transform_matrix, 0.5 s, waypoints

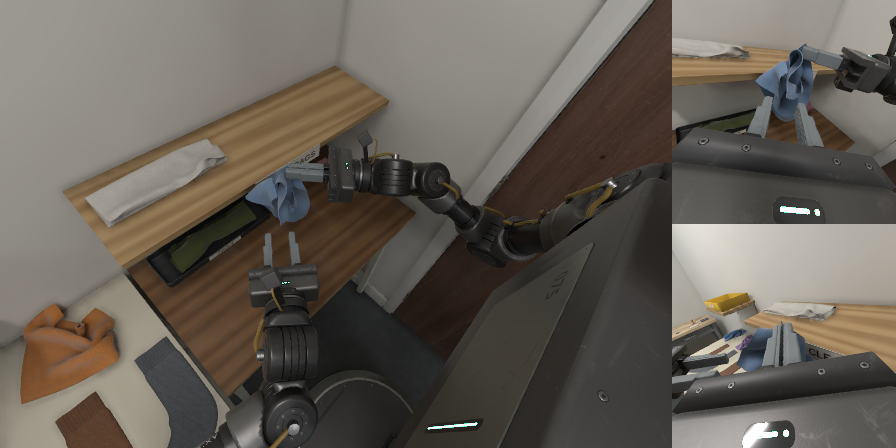R 542 -134 400, 71 70 0, 70 -71 0, 2. L 460 -30 352, 78 -61 -14, -61 -79 0, 32. Camera 224 172 868, 30 -49 -82, -73 -67 13
right matrix: 0.000 0.703 0.711 0.542 -0.002 -0.711 0.703 -0.134 1.000 -0.001 0.002 0.400; gripper: 0.002
left matrix: 0.108 -0.614 0.782 0.460 -0.083 -0.789 -0.608 -0.030 0.991 0.001 -0.136 0.352; gripper: 0.032

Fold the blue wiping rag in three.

right matrix: 0.000 0.703 0.711 0.542 -0.003 -0.711 0.703 -0.134 1.000 -0.002 0.002 0.400; gripper: 0.000
left matrix: 0.107 -0.614 0.782 0.475 -0.083 -0.789 -0.608 -0.046 0.991 0.000 -0.136 0.350; gripper: 0.029
